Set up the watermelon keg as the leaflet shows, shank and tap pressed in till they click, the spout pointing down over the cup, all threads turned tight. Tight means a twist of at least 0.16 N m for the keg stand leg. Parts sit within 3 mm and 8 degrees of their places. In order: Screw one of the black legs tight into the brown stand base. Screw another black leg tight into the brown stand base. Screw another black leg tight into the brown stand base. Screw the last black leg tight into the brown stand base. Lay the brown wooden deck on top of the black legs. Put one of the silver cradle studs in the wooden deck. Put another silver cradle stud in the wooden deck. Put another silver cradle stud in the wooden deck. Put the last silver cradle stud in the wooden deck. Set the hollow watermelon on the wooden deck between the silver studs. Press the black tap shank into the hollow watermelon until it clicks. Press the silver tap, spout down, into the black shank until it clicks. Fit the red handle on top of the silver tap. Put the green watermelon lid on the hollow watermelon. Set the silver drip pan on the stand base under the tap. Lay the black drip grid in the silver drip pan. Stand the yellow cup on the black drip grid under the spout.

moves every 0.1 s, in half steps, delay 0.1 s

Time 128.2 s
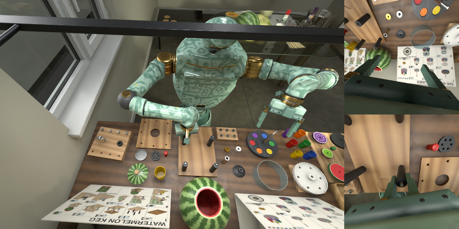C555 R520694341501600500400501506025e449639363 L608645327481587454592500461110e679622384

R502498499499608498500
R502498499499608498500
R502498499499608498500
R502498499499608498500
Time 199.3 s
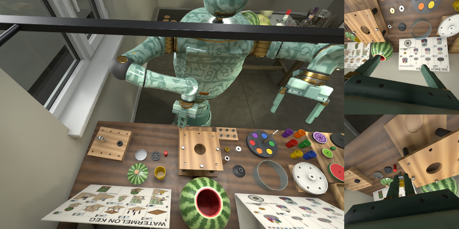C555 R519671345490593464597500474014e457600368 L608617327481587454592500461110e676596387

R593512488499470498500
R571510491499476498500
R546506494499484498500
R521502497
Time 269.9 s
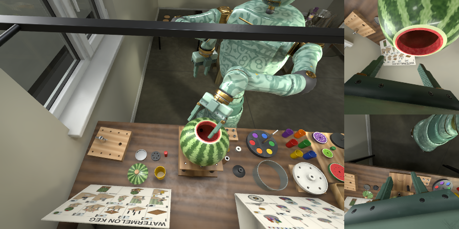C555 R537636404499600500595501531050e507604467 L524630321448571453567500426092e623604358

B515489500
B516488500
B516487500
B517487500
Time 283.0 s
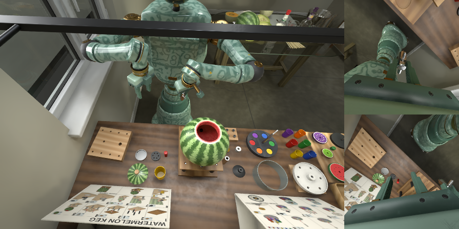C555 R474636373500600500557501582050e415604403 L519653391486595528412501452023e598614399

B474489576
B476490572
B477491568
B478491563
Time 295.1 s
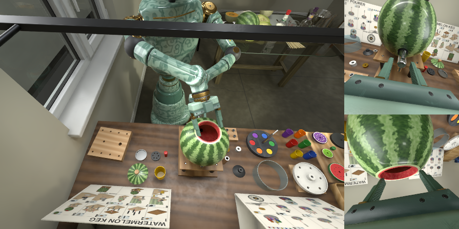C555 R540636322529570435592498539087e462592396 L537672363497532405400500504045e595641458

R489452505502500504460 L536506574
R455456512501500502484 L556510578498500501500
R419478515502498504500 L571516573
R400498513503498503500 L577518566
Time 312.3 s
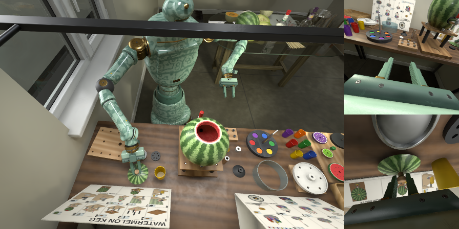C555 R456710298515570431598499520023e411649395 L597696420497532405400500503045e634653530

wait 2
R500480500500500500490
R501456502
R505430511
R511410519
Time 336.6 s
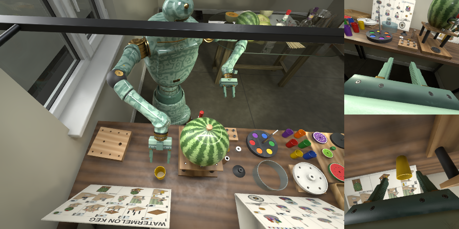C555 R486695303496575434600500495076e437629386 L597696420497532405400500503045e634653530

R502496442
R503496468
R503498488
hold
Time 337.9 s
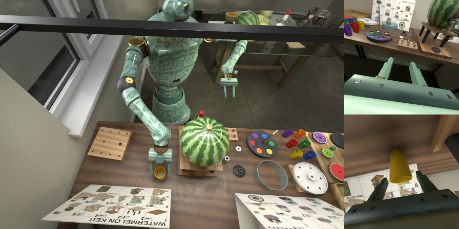C555 R487704295497574433600499495076e445639385 L597696420497532405400500503045e634653530

R501512502
hold
hold
R498498501500500500474
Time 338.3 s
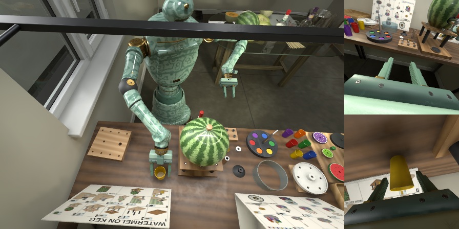C555 R487706295497574433600499495076e446640385 L597696420497532405400500503045e634653530

hold
hold
hold
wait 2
R499480503
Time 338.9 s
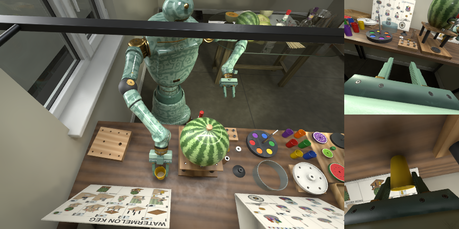C555 R487706295497574433600499495053e446640385 L597696420497532405400500503045e634653530

R501460511
R501458546
R503466582
R502472600
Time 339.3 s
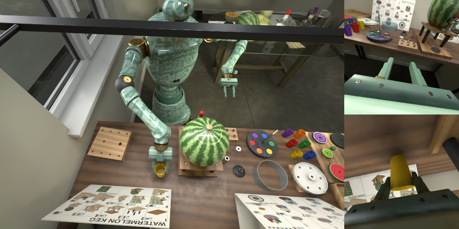C555 R487699302497574433600499495053e437631385 L597696419497532405400500503045e634653530

R505478606502502499500
R508482607502506499500
R508484607503508501500
R512486607501514502500
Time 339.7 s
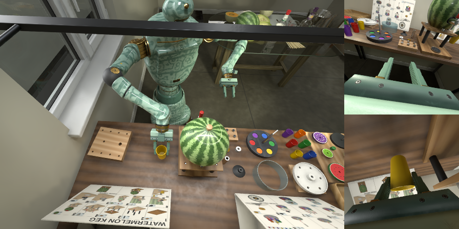C555 R489694325496574433600498493053e429622388 L597696420497532405400500503045e634653530

R517490607500518500500
R523494606503522501500
R530496603503522501500
R549496592501520502500
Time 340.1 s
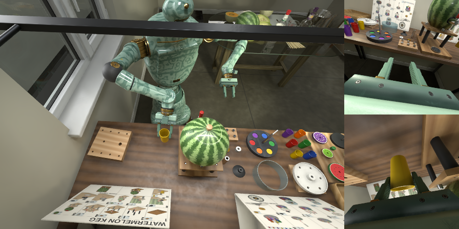C555 R493692348487574435598499479053e437617388 L597696420497532405400500503045e634653530

R567498579501518502500
R583498565500514500500
R592496550500510500500
R598496536500510500500
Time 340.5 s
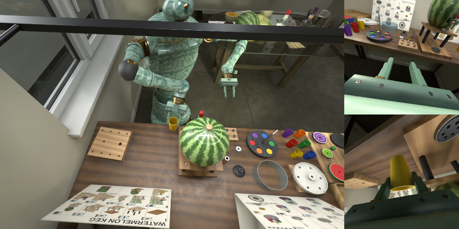C555 R509692365479574437595499468053e460615389 L597696420497532405400500503045e634653530

R600500522500514500500
R598506503500520500500
R591508487499524498500e596542531
R567508482499522498500
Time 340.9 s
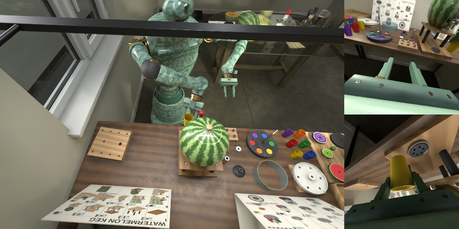C555 R528692369471575440590501457053e479619393 L597696420497532405400500503045e634653530

R541506483499514498500
R519502489499506498500
hold
hold
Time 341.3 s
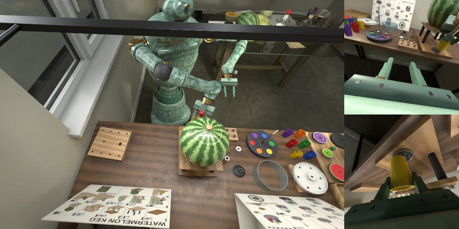C555 R539694366464575445584500446053e490625398 L597696420497532405400500503045e634653530

hold
hold
hold
R499504483498500501500
R497510470
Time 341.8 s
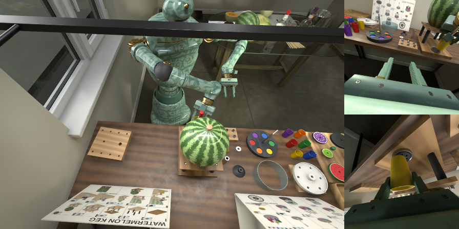C555 R539694365465575444584500446053e490626398 L597696420497532405400500503045e634653530

R498516472
R500518480
R500516491
R499510498
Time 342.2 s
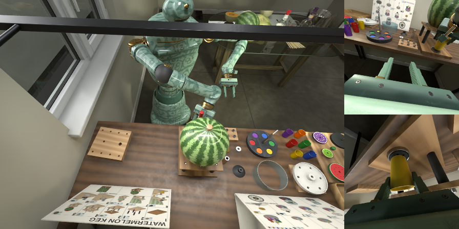C555 R538698359464575444584500446053e491629398 L597696420497532405400500503045e634653530

hold
R498500501
hold
hold
R500500500500500500522
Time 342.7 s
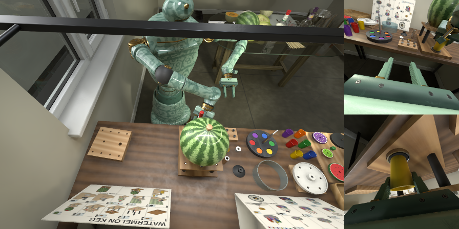C555 R538699359464575444584500446053e491630397 L597696420497532405400500503045e634653530

hold
hold
hold
R503498507
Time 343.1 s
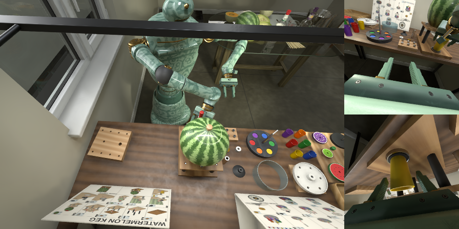C555 R538699359464575444584500446075e491630397 L597696420497532405400500503045e634653530

R512496521
R522490538
R533486557
R530474565
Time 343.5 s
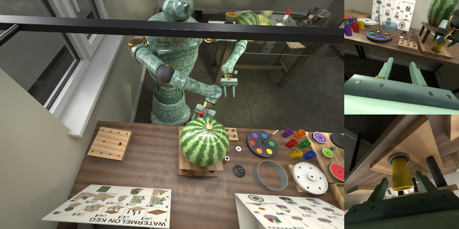C555 R542698365464575444584500446075e495628401 L597696420497532405400500503045e634653530

R512452563
R494438558
R486434551e489448505
R485444538e486458502
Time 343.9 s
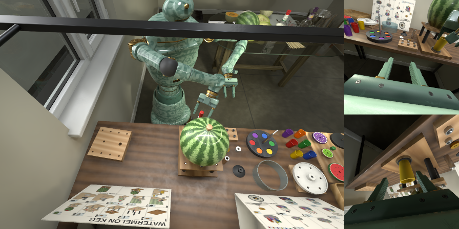C555 R544687379465575444585500447075e495618403 L597696420497532405400500503045e634653530

R487460524
R492476512
R496490506
R499496503500502500500
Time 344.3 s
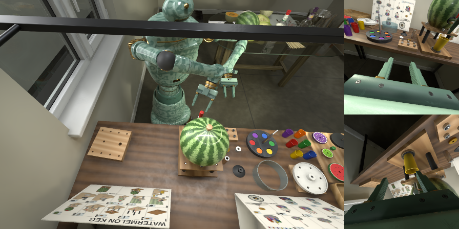C555 R542680384465575444585500447075e494613404 L597696420497532405400500503045e634653530

hold
hold
hold
hold
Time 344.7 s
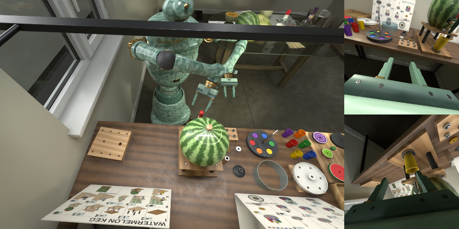C555 R542679384464575444584500446075e494613404 L597696420497532405400500503045e634653530

hold
hold
hold
hold
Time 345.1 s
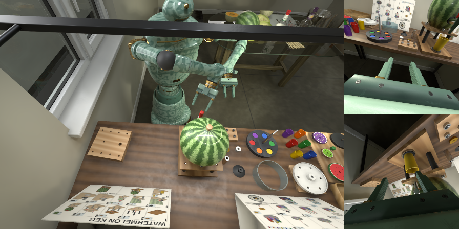C555 R542679384464575444584500446075e494613404 L597696420497532405400500503045e634653530

hold
hold
hold
hold
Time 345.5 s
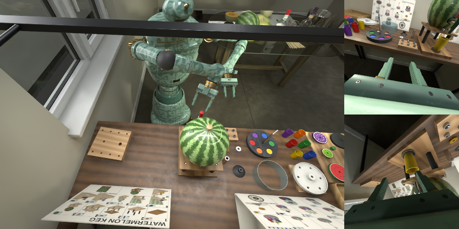C555 R542679384464575444584500446075e494613404 L597696420497532405400500503045e634653530

done
